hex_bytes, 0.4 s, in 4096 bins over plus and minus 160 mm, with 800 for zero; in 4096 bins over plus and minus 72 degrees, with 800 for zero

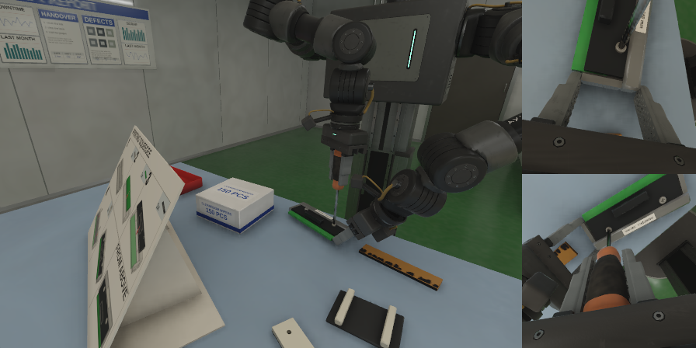R 187 238 590, 0 100 0, -32 0 95, 29. L 214 374 551, -35 79 50, 82 1 57, 58. Base. Camera 392, 0 36 93, 100 0 0

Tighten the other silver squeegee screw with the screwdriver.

7F48148008017FFAEAFF480080080080080080090F800800800
